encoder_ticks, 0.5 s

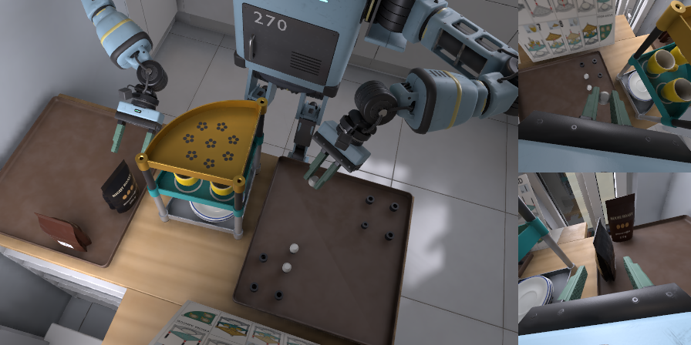R joints 78 63 -102 123 -6 -55 96, 505 -272 1000, 90 8 -42, 9 -100 1, 66. L joints 112 59 -100 125 71 -58 46, 469 200 1139, 57 -29 -77, -45 -89 -1, 20. Torso joints 519. Base. Camera 912 201 1931, -46 -13 -88, -37 93 5
2941,2764,886,3442,1984,1420,3138,66,3321,2725,911,3467,2851,1386,2567,20,519,0,0,2048

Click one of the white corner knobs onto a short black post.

2939,2762,884,3438,1984,1422,3140,66,3396,2530,967,3322,2964,1320,2577,0,520,0,0,2048
